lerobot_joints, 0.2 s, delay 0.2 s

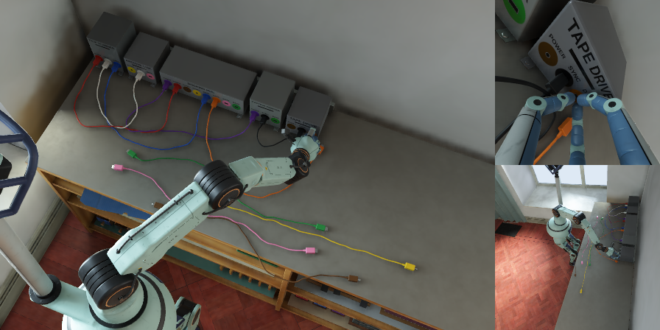R joints 32 63 68 -69 -30 112, 718 -346 874, 85 -2 -53, 24 -88 42, 7, tips 0 -13 145, 6 4 144, -12 7 147. Torso joints 286. Base. Camera -206 -454 2512, 41 15 -90, 36 -93 0
{"j1.pos": 32.3, "j2.pos": 62.7, "j3.pos": 67.6, "j4.pos": -68.5, "j5.pos": -29.9, "j6.pos": 112.0, "grip.pos": 5, "thumb_x.pos": 0.0, "thumb_y.pos": -12.8, "thumb_z.pos": 144.9, "index_x.pos": 6.2, "index_y.pos": 4.3, "index_z.pos": 143.9, "middle_x.pos": -12.3, "middle_y.pos": 7.0, "middle_z.pos": 146.7, "t1.pos": 285.7, "forward.pos": 0.0, "left.pos": 0.0, "turn_left.pos": 0.0}

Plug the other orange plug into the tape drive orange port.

{"j1.pos": 33.6, "j2.pos": 56.9, "j3.pos": 77.3, "j4.pos": -65.0, "j5.pos": -30.8, "j6.pos": 107.1, "grip.pos": 33, "thumb_x.pos": 0.0, "thumb_y.pos": -27.8, "thumb_z.pos": 147.4, "index_x.pos": 37.4, "index_y.pos": 21.0, "index_z.pos": 147.6, "middle_x.pos": -21.4, "middle_y.pos": 12.4, "middle_z.pos": 146.1, "t1.pos": 285.8, "forward.pos": 0.1, "left.pos": -0.1, "turn_left.pos": 0.0}
